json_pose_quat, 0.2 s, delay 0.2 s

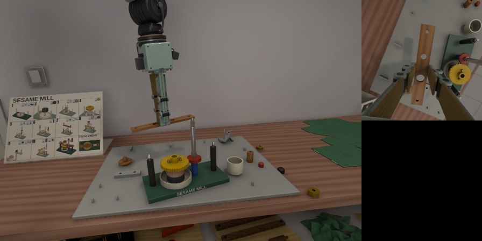R 535 -536 181, 1 -4 -100, -96 -30 0, 35. Base. Camera -128 -547 372, 95 -7 -30, -10 -99 -6
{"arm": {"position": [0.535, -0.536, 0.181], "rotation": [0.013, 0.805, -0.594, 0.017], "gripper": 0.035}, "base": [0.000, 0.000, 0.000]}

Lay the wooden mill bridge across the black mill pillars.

{"arm": {"position": [0.454, -0.565, 0.234], "rotation": [0.008, 0.792, -0.610, 0.003], "gripper": 0.031}}
